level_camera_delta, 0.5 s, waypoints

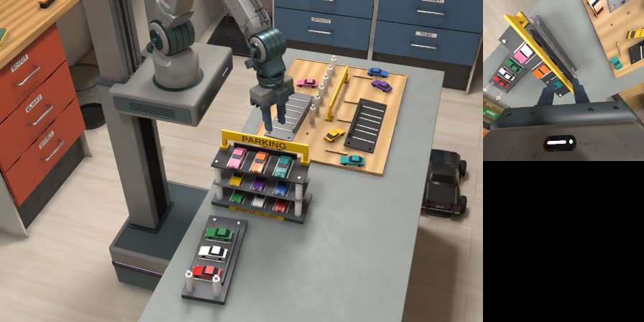R 49 960 1195, 7 99 -8, 77 0 64, 35. Base. Camera 2041, -3 67 74, 100 4 0

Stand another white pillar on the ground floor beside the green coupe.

R578543680506492505500
